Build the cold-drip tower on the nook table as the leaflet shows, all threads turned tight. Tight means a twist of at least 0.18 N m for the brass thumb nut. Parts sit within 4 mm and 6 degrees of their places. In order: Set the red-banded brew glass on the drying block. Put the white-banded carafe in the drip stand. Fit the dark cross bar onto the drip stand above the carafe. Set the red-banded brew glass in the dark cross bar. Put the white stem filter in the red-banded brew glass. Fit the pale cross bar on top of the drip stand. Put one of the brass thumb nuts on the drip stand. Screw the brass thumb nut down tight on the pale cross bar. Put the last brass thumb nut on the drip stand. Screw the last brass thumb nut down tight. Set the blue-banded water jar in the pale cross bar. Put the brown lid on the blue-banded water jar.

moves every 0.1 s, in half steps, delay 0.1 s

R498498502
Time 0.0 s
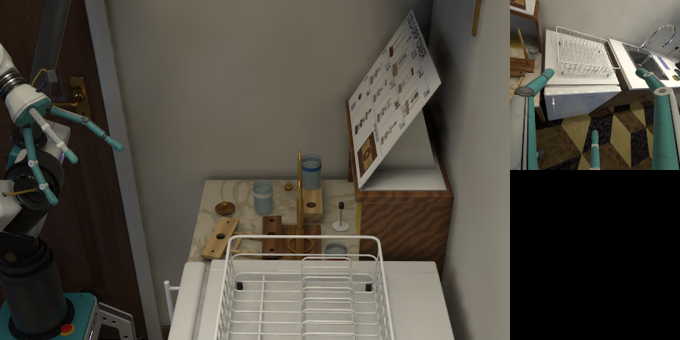C533 R412670528564560451439500421175t500404700i583548700m417548700e312665504

R496494502
R494486504e498494494
R492472504500500498500e492480494
R490460504e486462495
R490448504e484448495
R492438502e482438499
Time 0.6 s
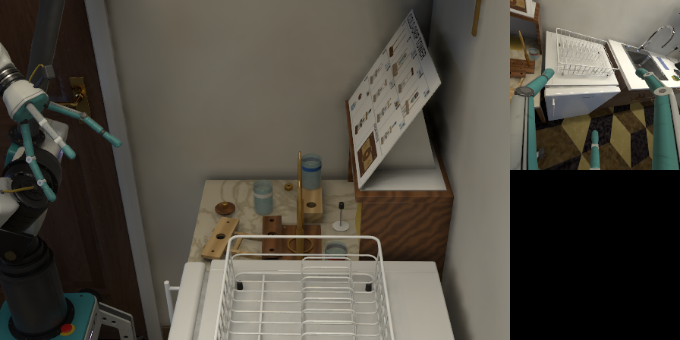C533 R411666528564559451439501421175t500404700i583548700m417548700e311662504

R496430504500500498500e484432501
R496430504e484432501
R496434504e484434501
R498442502e484436499
R498444502e484436499
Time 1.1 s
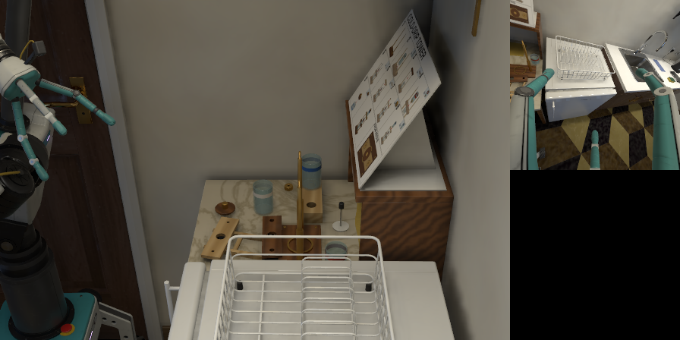C533 R410653528564559451439501421175t500404700i583548700m417548700e307648505

R498444502e484434499
R498440502e486432499
R500438504e486432499
R500442502e488434499
R500442502e488436499
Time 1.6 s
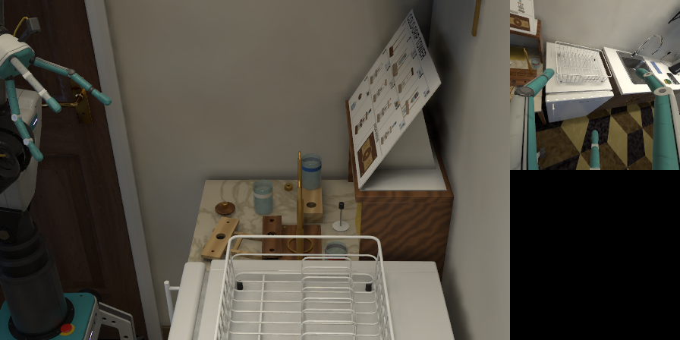C533 R410642528564559451439501421175t500404700i583548700m417548700e303633507

R500442502e488436499
R500442502e490434500
R500442504e490434500
R502444504e490436500
R502442504e492436500
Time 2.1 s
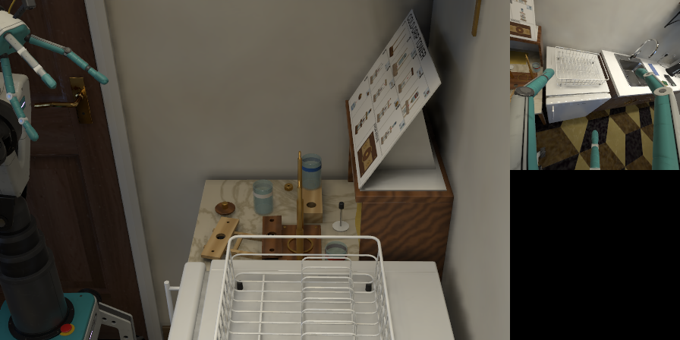C533 R410630528564559451439501421175t500404700i583548700m417548700e301618508

R502444502500500502500e492438498
R502444502e494440498
R500446502e494442498
R502446504e494442498
R502450504e494444496
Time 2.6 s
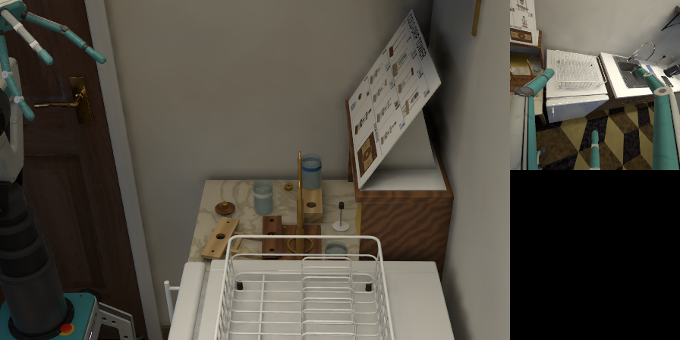C533 R411620528564560451439501421175t500404700i583548700m417548700e300604510

R502458504e494446494
R502470502e496460492
R502482502
hold
hold
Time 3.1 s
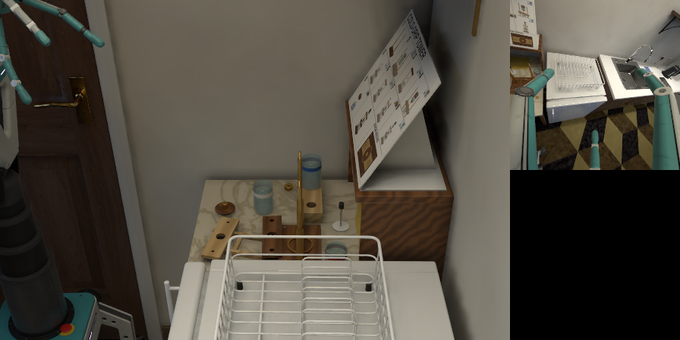C533 R411612528564560451439501421175t500404700i583548700m417548700e299593510

hold
hold
hold
B507499499
B521498496
B537497493
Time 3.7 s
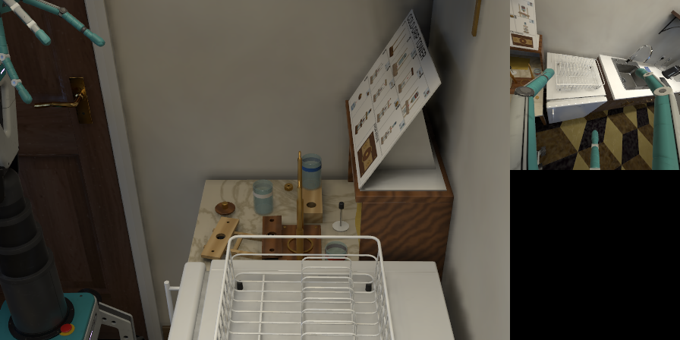C533 R412612528564560451439501421175t500404700i583548700m417548700e299593510

R510502500500500502500 B549495491
B556494490
B559494489
B556495490
B548495492
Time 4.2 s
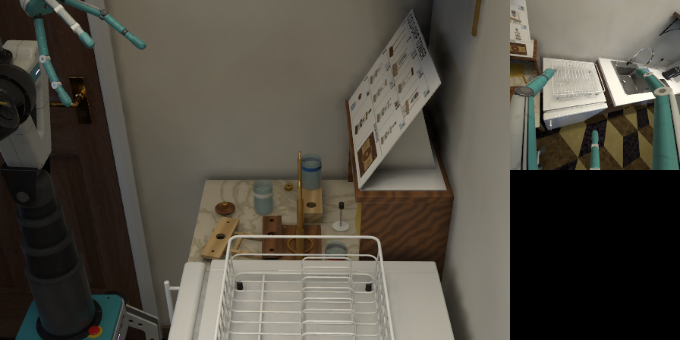C533 R434612522562560449436501423175t500404700i583548700m417548700e320593507

B536497494
B520498496
hold
hold
hold
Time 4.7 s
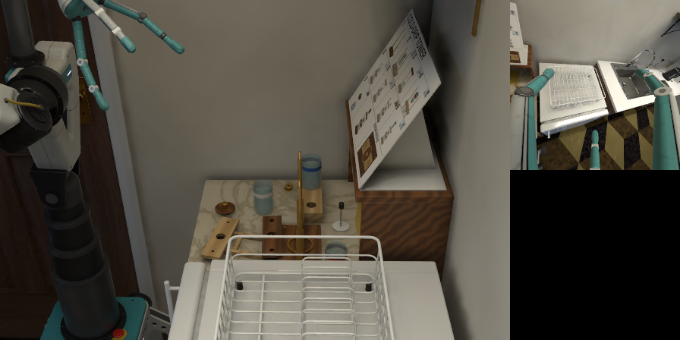C533 R448612517561560448435500424175t500404700i583548700m417548700e334593506

hold
hold
hold
hold
hold
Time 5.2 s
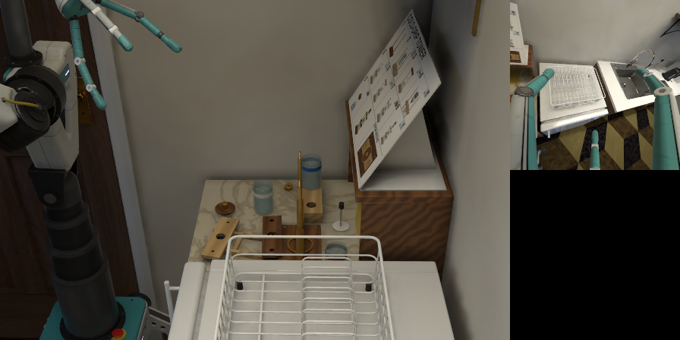C533 R447612518561560448435500424175t500404700i583548700m417548700e334593506

hold
R506512504512500499500t500505500i495497500m505497500e518518469
R514528507524500499500t500511500i491495500m509495500e535532444
R526548507540500498500t500512500i490494500m510494500e548548426
R534564508552502499500t500511500i491495500m509495500
R538572510558502499500t500511500i490495500m510495500
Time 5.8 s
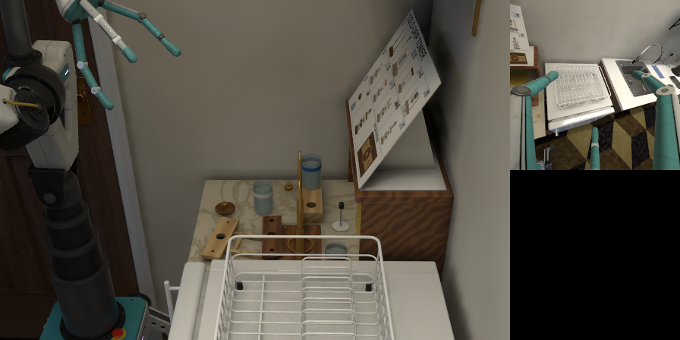C533 R449616519561565455435509425158t500415700i574543700m426543700e338596500

R539576512562504501500t500511500i491495500m509495500
R539576512562504501500t500511500i491494500m509494500
R539578512564504503500t500511500i491494500m509494500
R539578512564504503500t500511500i490494500m510494500
R540580510564504505500t500511500i490495500m510495500
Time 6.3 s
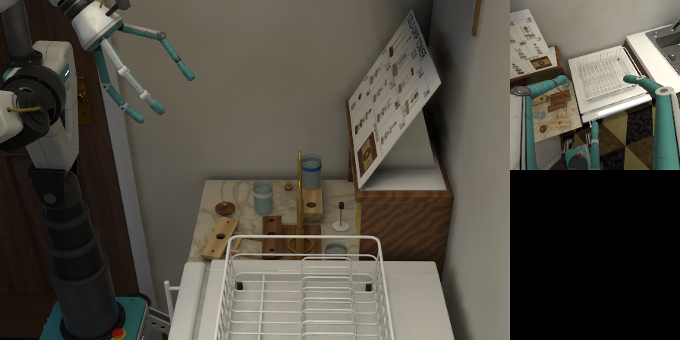C533 R457633522560578484433538436124t500433700i559534700m441534700e347609486

R542580510562504507500t500511500i490495500m510495500
R540580510562504507500t500511500i490494500m510494500
R539578512560504509500t500501500i499499500m501499500
R537578512558504509500t500513498i484491498m516491498e554648453
R541580516556502511500t500504500i497498500m503498500e534618470
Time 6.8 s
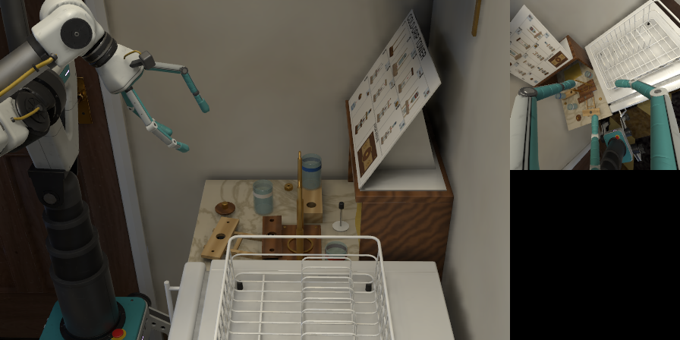C533 R465649526556581518429558460091t500449700i545526700m455526700e357632473

R547582522553500513500t500504500i496498500m504498500e513580483
R553586531547496512500t500497501i504502501m496502501
R560588537541492512500
R566592545530488509500t500499500
R571590556518482507500
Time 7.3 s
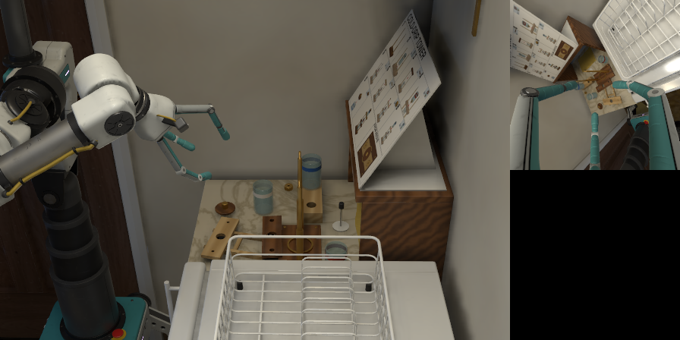C533 R474667532549574547424562482081t500453700i541523700m459523700e364650468

R575586568502474502500
R576578578488468497500
R574566586472462493500
R572552590461458488500
R568540591453454488500
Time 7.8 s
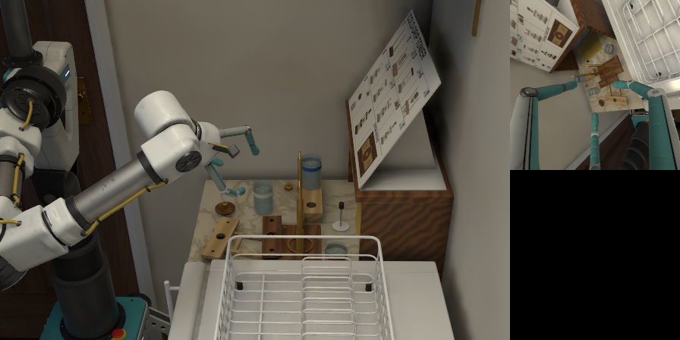C533 R488684545538573556427561469082t500453700i541523700m459523700e390672470

R564530589447452487500
R558524587442448489500
R554518585440446489500
R552516585440444493500
R552514585442442495500e624444592
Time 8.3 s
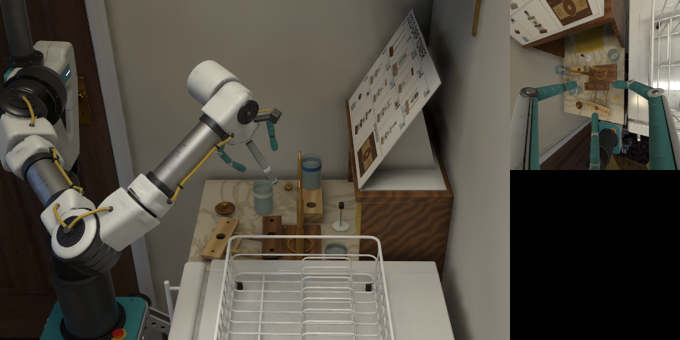C533 R501693561528588539450547427082t500453700i541523700m459523700e425677485

R552514587444442499500e610420592
R552514585444440501500e596398593
R550516585446440505500e587386602
R550516583447438509500e577382610
R550518583449438514500e570392624
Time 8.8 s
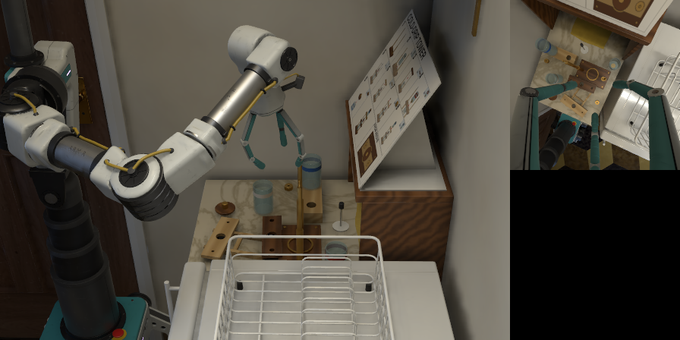C533 R511697576517598511487513402082t500453700i541523700m459523700e448661505

R550518579453440516500e563408635
R543514568459448516500e550428629
R533510554469460513500
R520504535480474509500e519464569
hold
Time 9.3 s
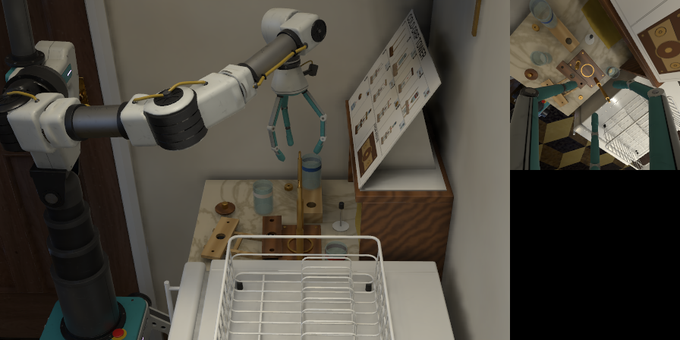C533 R520701589507598484526483405082t500453700i541523700m459523700e460643532

hold
R498498502
hold
hold
hold
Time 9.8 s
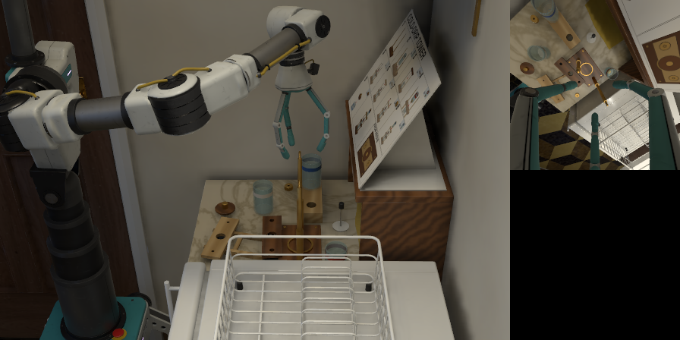C533 R521701591506598480532479408082t500453700i541523700m459523700e461640536

hold
hold
R496496504
R496496506
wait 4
R489508487500488500500
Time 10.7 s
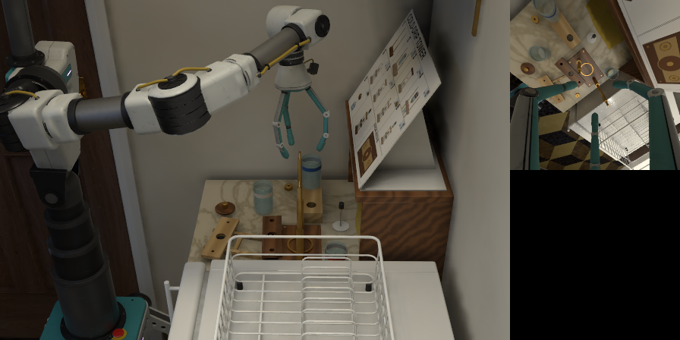C533 R521701591507598480532479408082t500453700i541523700m459523700e461640536

R481518471498474502500
R474532455498460506500
R475540447500454508500
R479550447502450510500
R486554451503452512500
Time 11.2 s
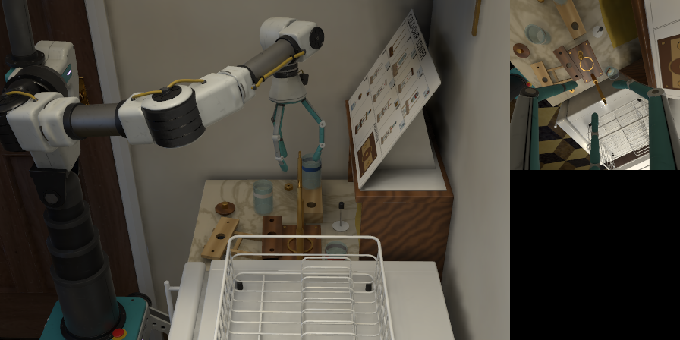C533 R518706584508598481551480417082t500453700i541523700m459523700e459642529

R496552462505460510500
R503542474506470508500
R505534484506478506500
R506530490506482506500
R512540493506480508500
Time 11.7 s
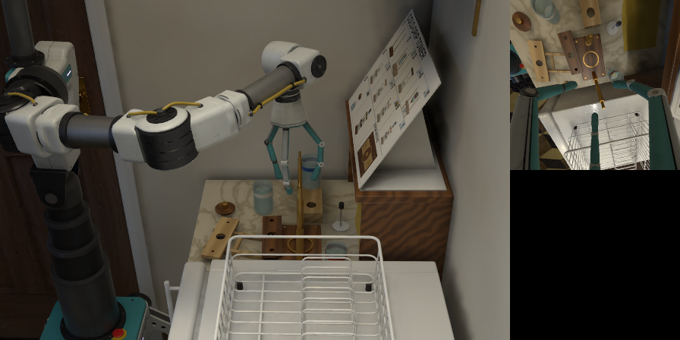C533 R518716578506599486571486431082t500453700i541523700m459523700e456648520

R520554493505474510500
R528566495504470510500
R532572502502466508500
R534572506498466506500
R533572512496468504500
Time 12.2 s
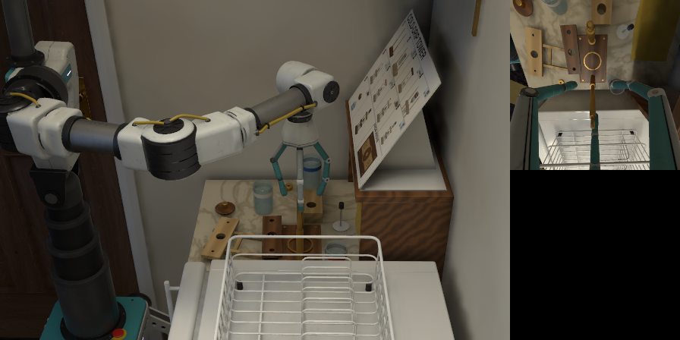C533 R522728577501599490584494446082t500453700i541523700m459523700e457655521

R537572512492482502500
R538570510488498495500
R540562504487524487500
R538554498485548479500
R536544492485570471500
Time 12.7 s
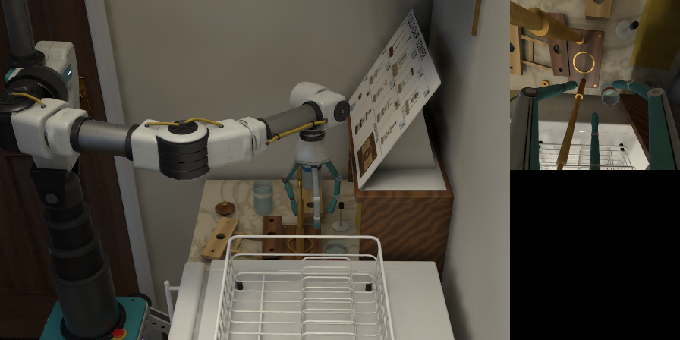C533 R530742578503599484586489450082t500453700i541523700m459523700e461661530

R533534490486582465500
R527524489490578463500
R520516491494566468500
R512508495497544478500
hold
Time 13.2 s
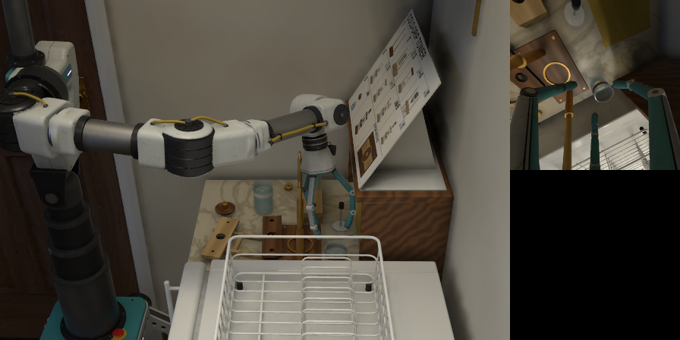C533 R537749574513595472547469417082t500453700i541523700m459523700e463663535

R500500500
hold
hold
hold
hold
R500514496
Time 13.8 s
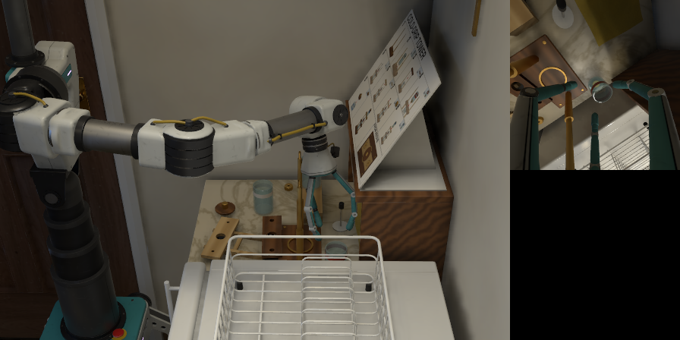C533 R538749574514595471540468414082t500453700i541523700m459523700e463664535

R502532490498500500500
R505550484
R505558482
R505554484
R505546486
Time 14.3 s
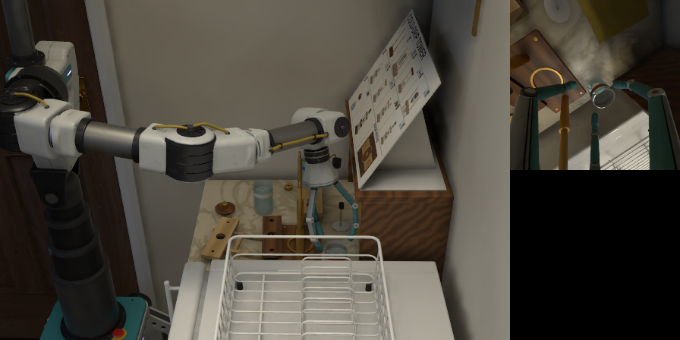C533 R539757571514595470540467414082t500453700i541523700m459523700e463667536

R502528490
hold
hold
hold
hold
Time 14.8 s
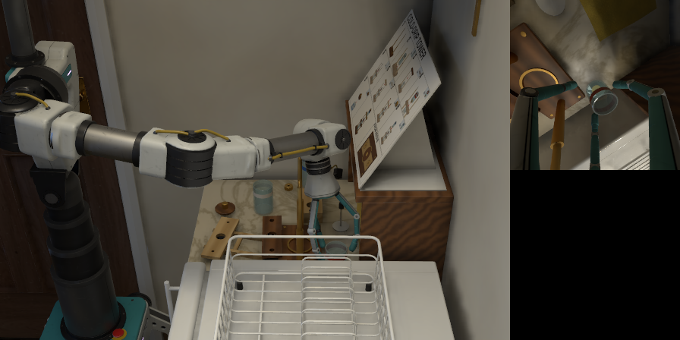C533 R540762570514594470540467414082t500453700i541523700m459523700e463670536

Ri490494500m510494500
hold
Ri490494500m510494500
hold
Ri494498499m505498499
Ri492498499m507498499
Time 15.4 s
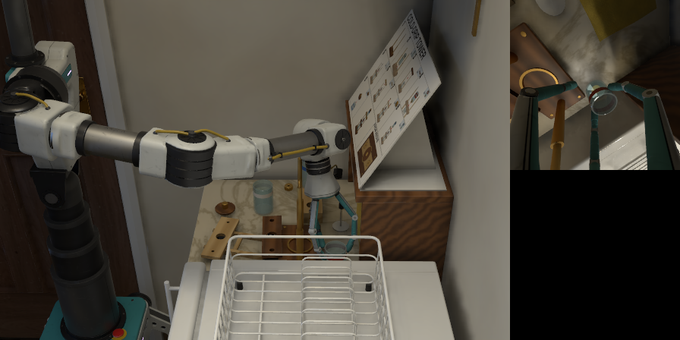C533 R540762570514594470540467414067t500453700i532517700m468517700e463670536

Ri490497498m510498498
Ri488497498m512498498
Ri487498498m513498498
Ri486498498m515498498
hold
hold
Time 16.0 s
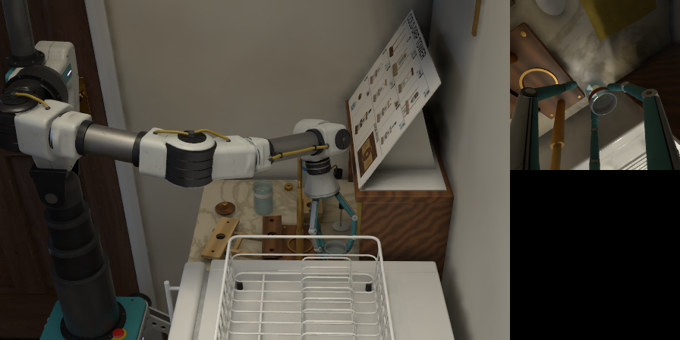C533 R540762570514594470540467414066t500453700i531517700m469517700e463670536

R496476506500496502500
R496454510500490504500
R491436524502476508500
R484432535503460514500
R480434547503448520500
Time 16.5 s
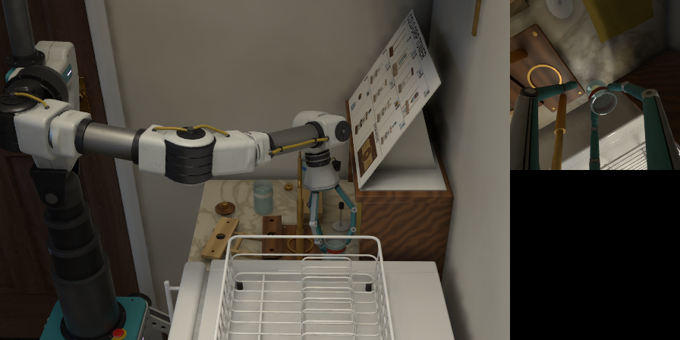C533 R539756571513595472547469418066t500453700i531517700m470516700e463668535

R477438551505442522500
R477440553505440522500
R475440553507440520500
R475438551507446516500
R474432549507454512500
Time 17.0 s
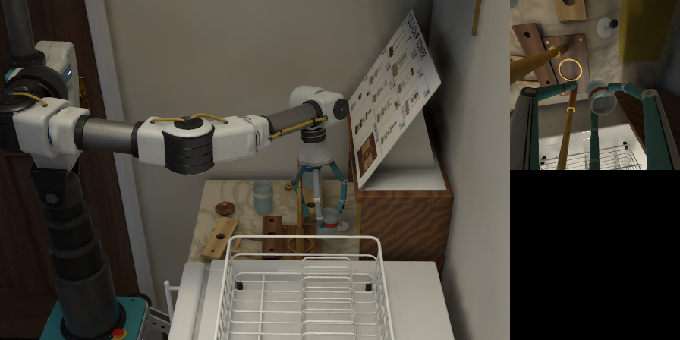C533 R534744582509598480580481443066t500453700i531517700m470516700e463662536

R474428545508468506500
R472426541508482502500
R477434529506494500500
R481444521506502498500
R485456515504508496500
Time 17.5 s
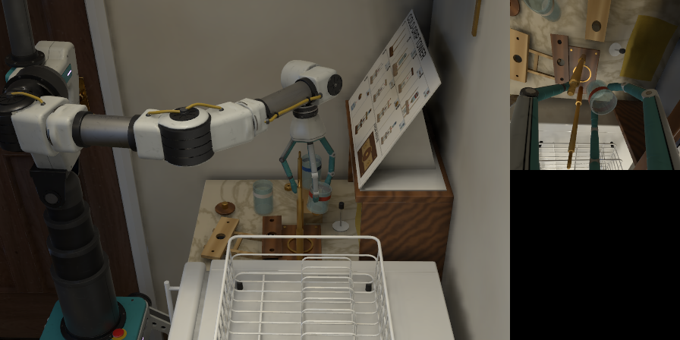C533 R530731590509599486589486457066t500453700i531517700m470516700e463656535

R483460513504514494500
R471458515500526492500
R457454518499538488500
R441460517493548484500
R431474515487554479500
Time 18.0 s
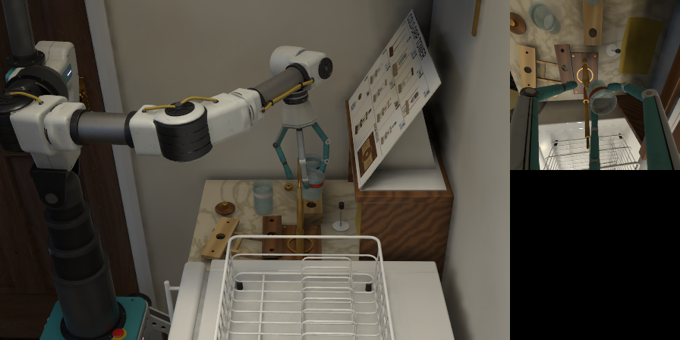C533 R525723593512598486581482444066t500453700i531517700m470516700e462652532

R425492510483556477500
R425504508481556477500
R425512508481554475500
R425518510481552473500e509490530
R431524519483546473500e510476545
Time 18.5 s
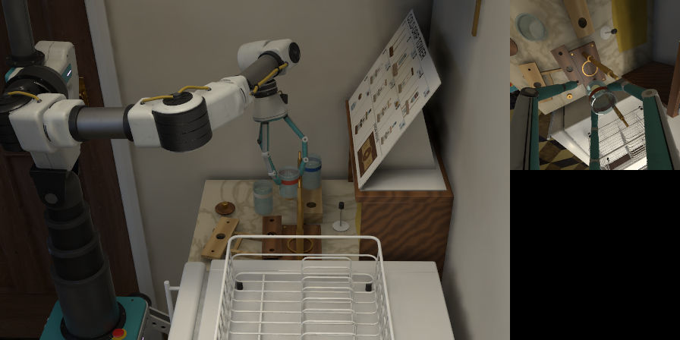C533 R511722593519593469550464421065t500453700i531517700m470516700e462648534

R438530531489536477500e510474547
R458536546497516488500e512494547
R479540557504494498500e511516531
R501538562512478507500e509528520
R513538563513468511500e507532512
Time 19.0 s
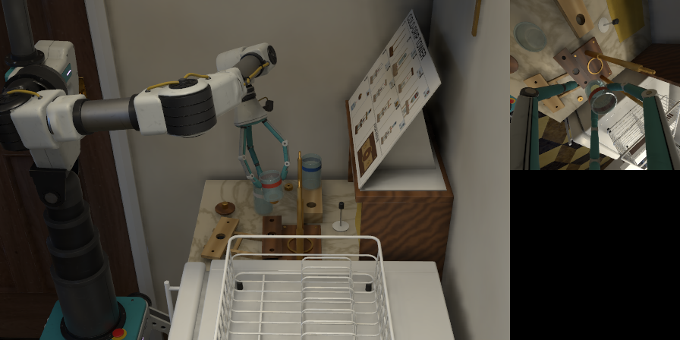C533 R502729600524589462534456417065t500453700i531517700m470516700e464645542

R519536563515462511500e506530508
R521534563515460511500
R523534563516458509500
R523534561516458509500
R527536561514458507500
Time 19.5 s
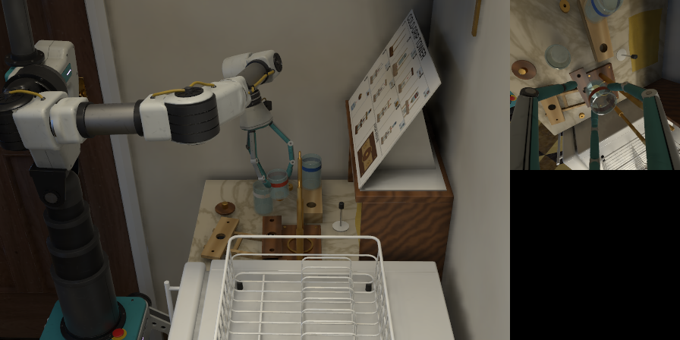C533 R506737613525594478557467425065t500453700i531517700m470516700e465651545

R533536560512460507500
R545536554506464502500
R556534547500466502500
R566530537492472498500
R571528528486478497500
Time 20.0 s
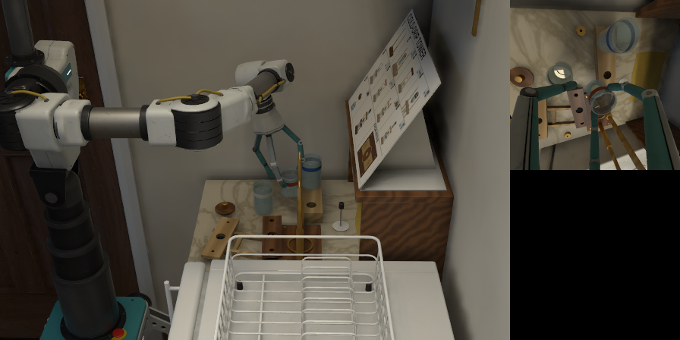C533 R515745625525596489576473441065t500453700i531517700m470516700e466658550

R565522519484484497500
R555516513486488497500
R534508508
R516502505
R504498502498500498500
